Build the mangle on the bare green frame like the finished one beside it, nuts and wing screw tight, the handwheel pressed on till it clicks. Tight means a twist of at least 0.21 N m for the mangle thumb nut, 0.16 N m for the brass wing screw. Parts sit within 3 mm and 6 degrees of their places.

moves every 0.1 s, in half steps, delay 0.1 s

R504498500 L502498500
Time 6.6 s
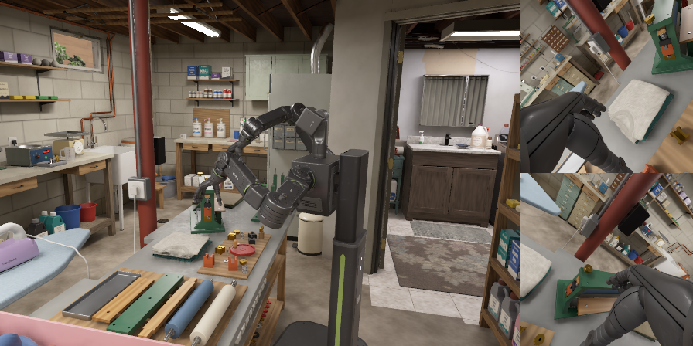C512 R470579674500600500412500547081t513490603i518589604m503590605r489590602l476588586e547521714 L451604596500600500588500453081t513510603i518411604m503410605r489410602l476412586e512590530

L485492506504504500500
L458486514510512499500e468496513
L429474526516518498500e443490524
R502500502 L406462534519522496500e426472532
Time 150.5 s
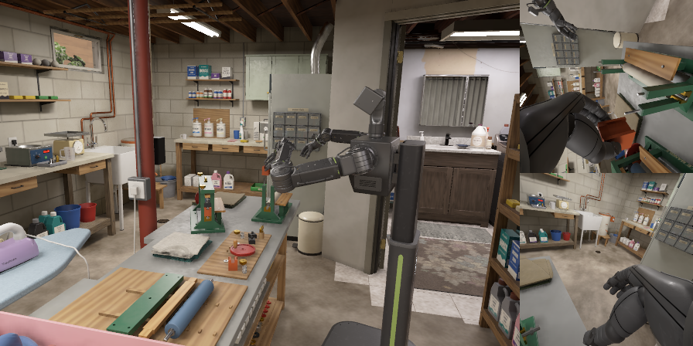C512 R573591820454588490467493594064t513501604i518577606m503578606r490578602l477577591e670557769 L511592712432570520470498405024t512480605i517443605m503444605r489443602l477446592e525583614

L513528548
Lt500480494i500511497r500502500
hold
hold
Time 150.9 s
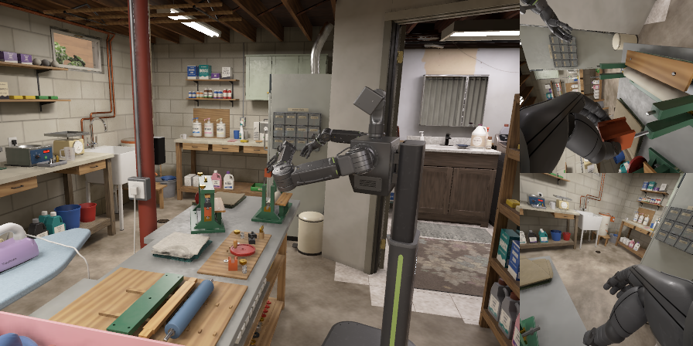C512 R573591820454588490467493594064t513501604i518577606m503578606r490578602l477577591e670557769 L515598725432570521468497405024t512480605i517443605m503444605r489443602l477446592e528585623

Lr500504499
hold
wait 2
L499500494
hold
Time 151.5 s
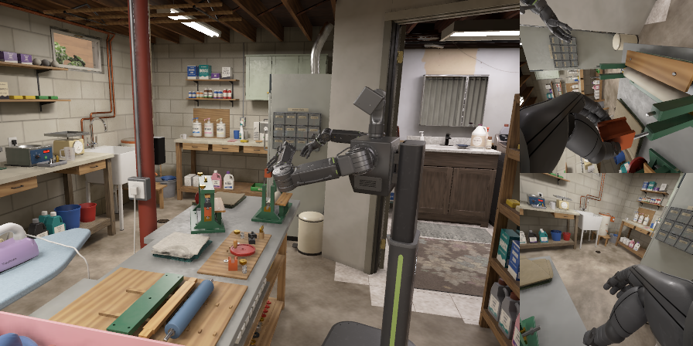C512 R573591820454588490467493594064t513501604i518577606m503578606r490578602l477577591e670557769 L515598725432570521468498405024t512479604i518443605m503443605r489443603l477446592e528585623

hold
L498498496
hold
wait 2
L504510496502496498500
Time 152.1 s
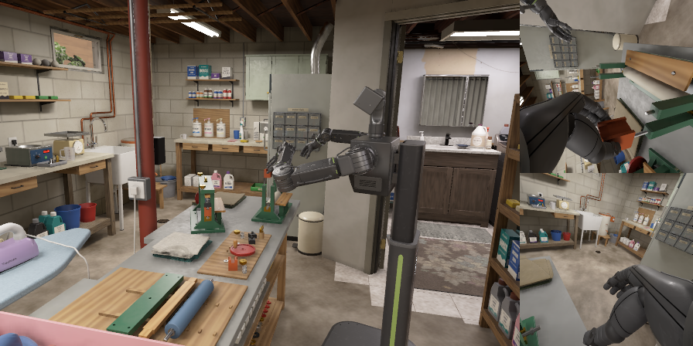C512 R573591820454588490467493594064t513501604i518577606m503578606r490578602l477577591e670557769 L515598725432570521468498405024t512479604i518443605m503443605r489443603l477446592e528585623

L508522497506492499500
L508536499506492499500
L506544499t502480494
L504544498
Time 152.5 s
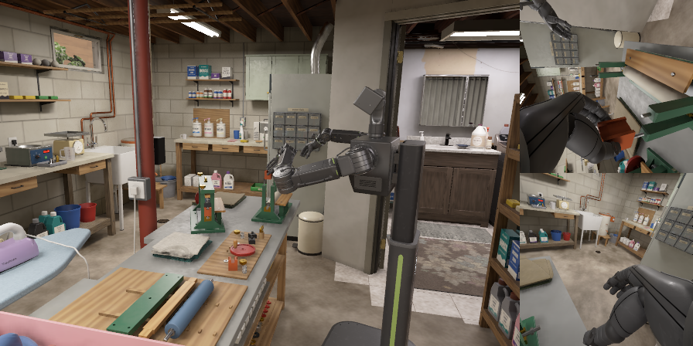C512 R573591820454588490467493594064t513501604i518577606m503578606r490578602l477577591e670557769 L515601725432570520471500404024t512479604i518443605m503443605r489443603l477446592e528587623

L502542496
L502536496
L500532496
L502530496
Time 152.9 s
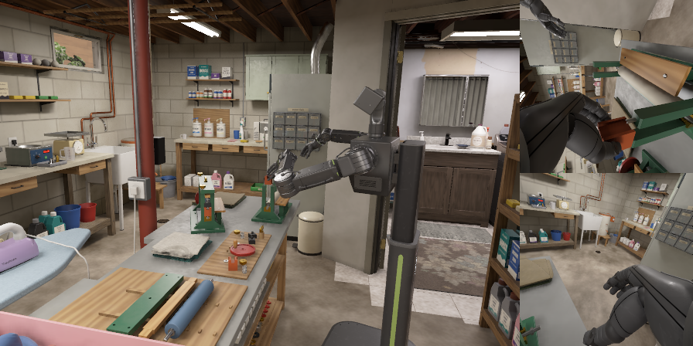C512 R573591820454588490467493594064t513501604i518577606m503578606r490578602l477577591e670557769 L515608725432570520472500404024t513479604i518443605m503443605r489443602l477446592e530592622

L500526496
L500518496
hold
hold
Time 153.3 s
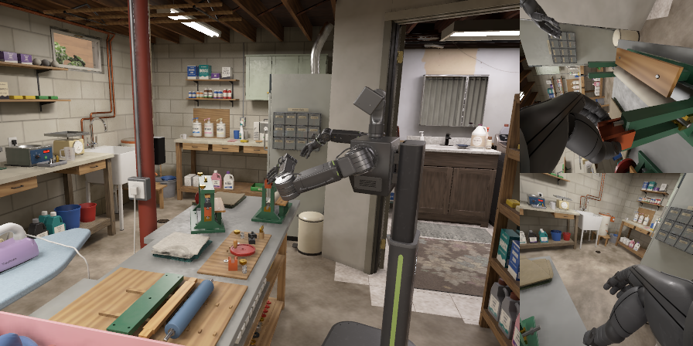C512 R573591820454588490467493594064t513501604i518577606m503578606r490578602l477577591e670557769 L515613725432570520472500404024t513479604i518443605m503443605r489443602l477446592e531594621

hold
hold
L502504496504500517500
L504510496509498531500
L507516495513498544500
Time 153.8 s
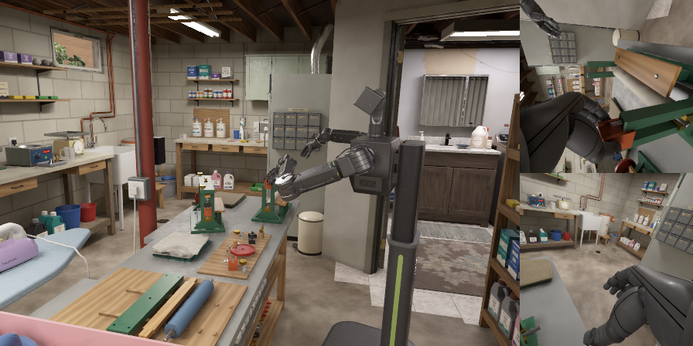C512 R573591820454588490467493594064t513501604i518577606m503578606r490578602l477577591e670557769 L515613725431569521472500404024t513479604i518443605m503443605r489443602l477446592e531594621

L507520495513500546500
L505528494512500541500
L505538494509500531500
L502552496506500521500e519534492
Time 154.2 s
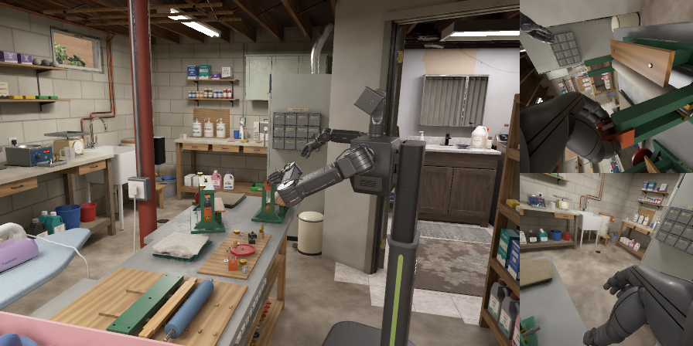C512 R573591820454588490467493594064t513501604i518577606m503578606r490578602l477577591e670557769 L516616725416549524472500404023t513479604i518442605m503444605r489445602l477446592e534601619

L500566496
L500572496
L500574496t501482494m501505498r501502500
L500574496
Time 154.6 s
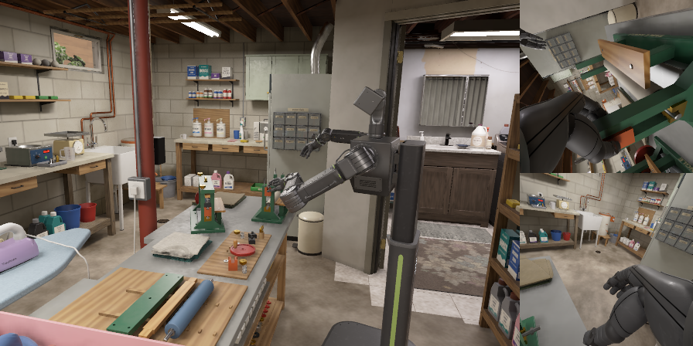C512 R573591820454588490467493594064t513501604i518577606m503578606r490578602l477577591e670558769 L516625725412541525472500404023t512478604i518442605m503444605r489446602l477446592e537606617

L500570496
L500558496
L500542496
hold
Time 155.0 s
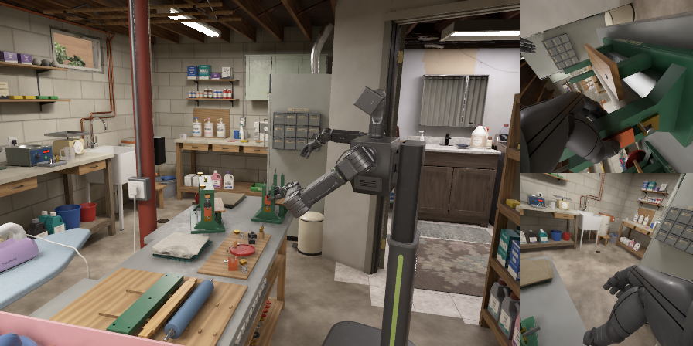C512 R573591820454588490467493594064t513501604i518577606m503578606r490578602l477577591e670558769 L516637725412541525472500404023t512478604i518442605m504443605r490448602l477446592e541612617

hold
hold
hold
Lt501491498i499507499m500503499
Lt501500500i500501500m501500500
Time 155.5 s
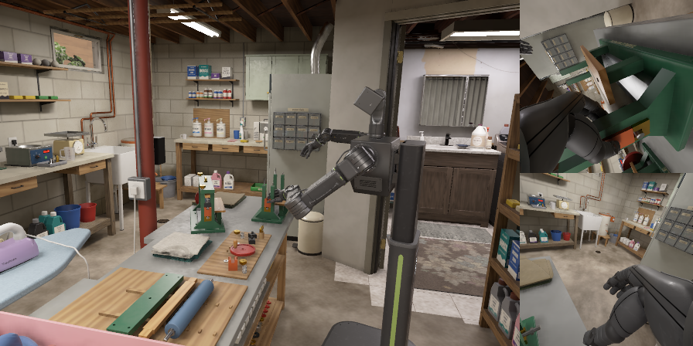C512 R573591820454588490467493594064t513501604i518577606m503578606r490578602l477577591e670558769 L516639725412541526472501404023t512478604i518441605m504443605r490448602l477446592e542613617

Lt500501500i500499500m500499500r500499500l500499500
Lt500501500i500499500m500498500r500498500l500498500
Lt500502500i500498500m500497500r500497500l500497500
L502500498t500503500i500498500m500497500r500496500l500496500
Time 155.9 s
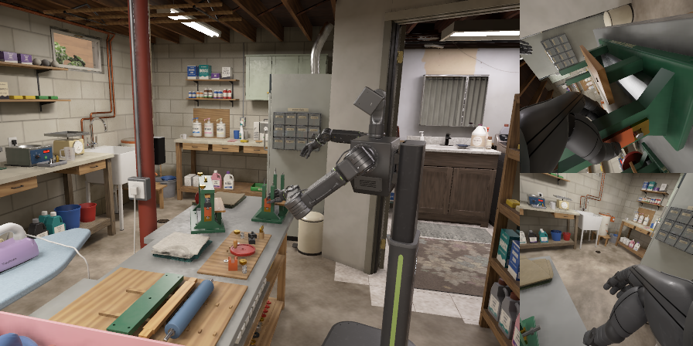C512 R573591820454588490467493594064t513501604i518577606m503578606r490578602l477577591e670558769 L516640725412541525472501404027t512480604i518439606m503441605r490447602l477445592e542613617

Lt500506500i500494500m500493500r500489500l500490500
Li500496500m500495500l500490500
Li500498500m500497500
Lt501501500
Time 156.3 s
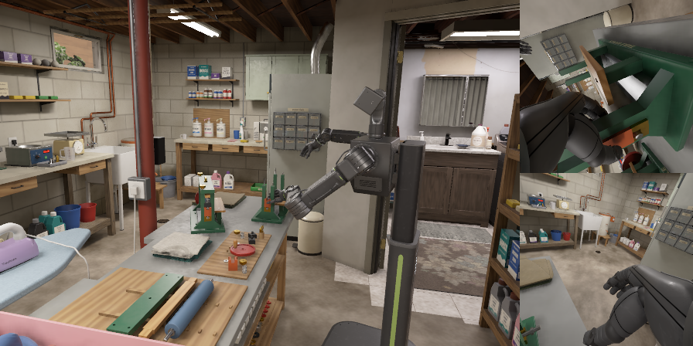C512 R573591820454588490467493594064t513501604i518577606m503578606r490578602l477577591e670558769 L516640725412541525472500404038t512485604i518435606m503435605r490437602l477434592e542613617

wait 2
L500484496i500501500m500501500l500501500
L500468496
L500448498
L500432498
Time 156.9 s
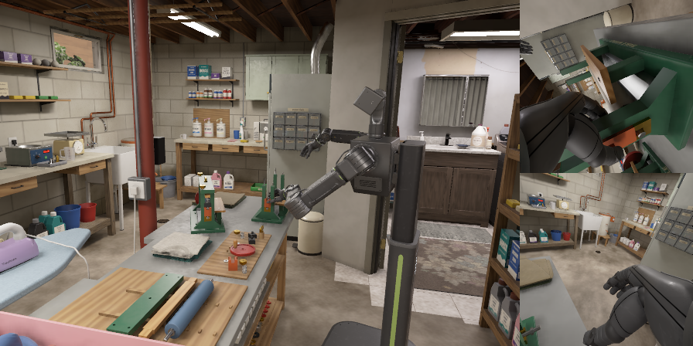C512 R573591820454588490467493594064t513501604i518577606m503578606r490578602l477577591e670558769 L516638725412541525472500404038t513486604i518435606m503436605r490435602l477434592e542612617

L500412498e469458505
L500400498e465450506
L500394496
L503394494500500498500
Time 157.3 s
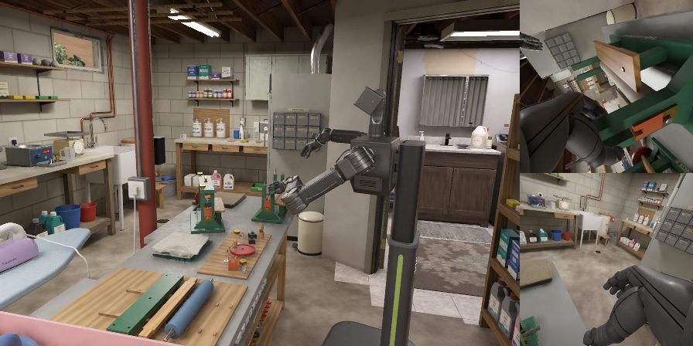C512 R573591820454588490467493594064t513501604i518577606m503578606r490578602l477577591e670557769 L516625725412541525472500404037t513486604i518436606m503436605r490435602l477434592e537607617

L504398484501498492500
L505402468502494484500
L497416433503492476500
L487432398503488472500
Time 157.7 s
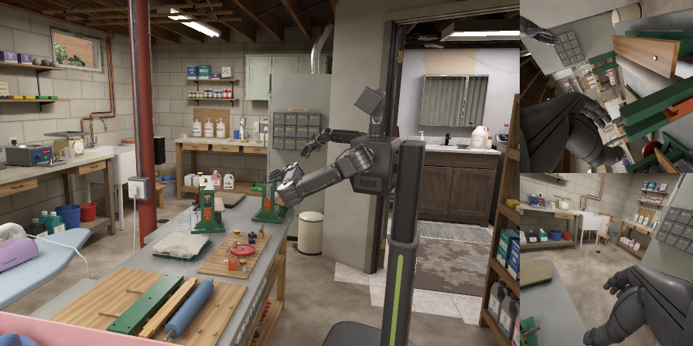C512 R573591820454588490467493594064t513501604i518577606m503578606r490578602l477577591e670557769 L516611724413543525473501404037t513486604i518436606m503436605r490435602l477434592e532599617

L478454369501488472500
L470478352501486474500e486476372
L465498343499486476500
L461512343498486478500
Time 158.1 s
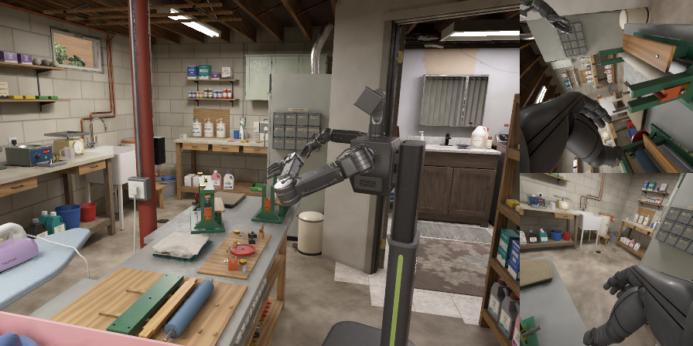C512 R573591820454588490467493594064t513501604i518577606m503578606r490578602l477577591e670557769 L513601705420557520480506402037t513486604i518436606m503436605r490435602l477434592e529595603

L461522345498488480500
L459530345498488482500
L459536345498488482500
L456540346498488482500
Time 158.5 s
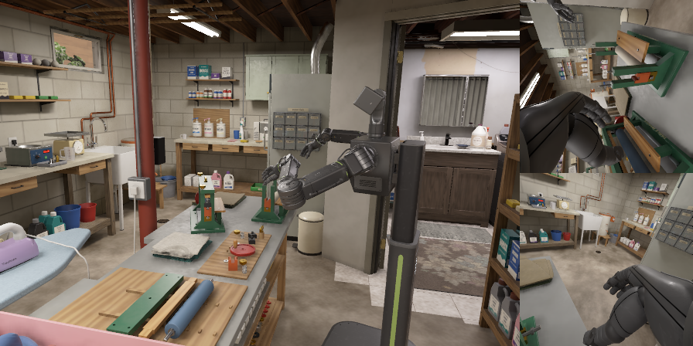C512 R573591820454588490467493594064t513501604i518577606m503578606r490578602l477577591e670557769 L508603683425565515486508401037t513486604i518436606m503436605r490435602l477434592e531591578

L456544348498490482500
L456546350498490484500
L456548350498490484500
L458550353498490484500
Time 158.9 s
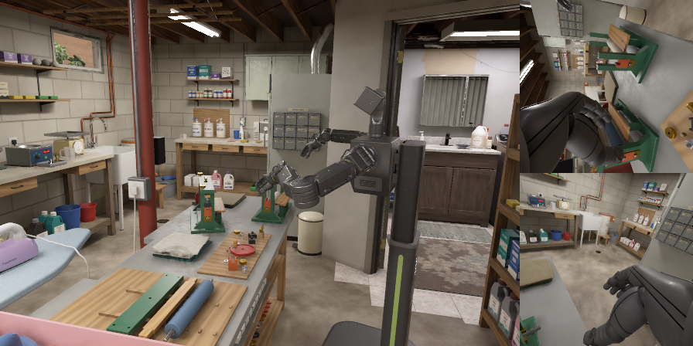C512 R573591820454588490467493594064t513501604i518577606m503578606r490578602l477577591e670557769 L501610659432572511493508401037t513486604i518436606m503436605r490435602l477434592e541582555

L458552353498490484500
L455552354498492484500
L455554354498492486500
L455556356498492486500
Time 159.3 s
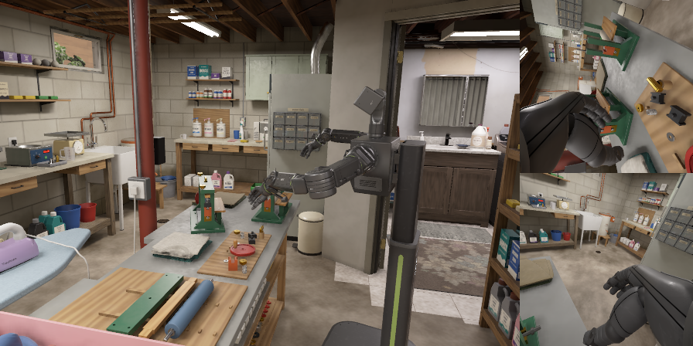C512 R573591820454588490467493594064t513501604i518577606m503578606r490578602l477577591e669557769 L493620633439579506499507400037t513486604i518436606m503436605r490435602l477434592e552569542

L455558356496492485500
L455560356496492483500
L453562358496492483500
L455562360496494483500
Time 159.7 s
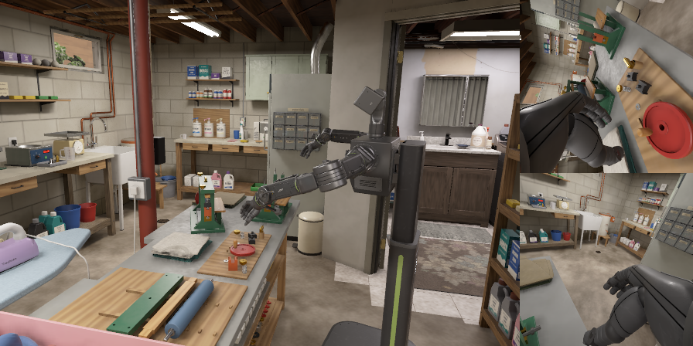C512 R573591820454588490467493594064t513501604i518577606m503578606r490578602l477577591e669557769 L486630609446584502503505400037t513486604i518436606m503436605r490435602l477434592e557563538

L458560367496496485500
L461556379497496488500
L469548398497498490500
L476538421497498492500
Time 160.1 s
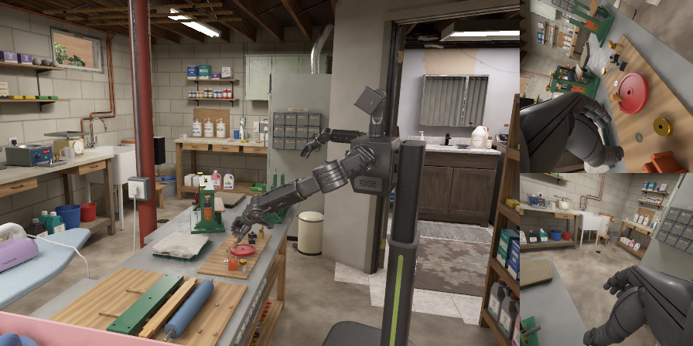C512 R573591820454588490467493594064t513501604i518577606m503578606r490578602l477577591e669557769 L479641588454589499506502400037t513486604i518436606m503436605r490435602l477434592e557564538

L487524450
L495510473
hold
hold
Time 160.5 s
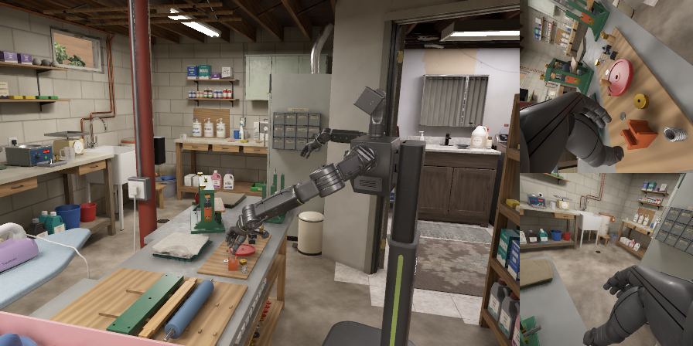C512 R573591820454588490467493594064t513501604i518577606m503578606r490578602l477577591e669557769 L476646577458591497507501400037t513486604i518436606m503436605r490435602l477434592e555567539

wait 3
L502500500
L502500502
hold
hold
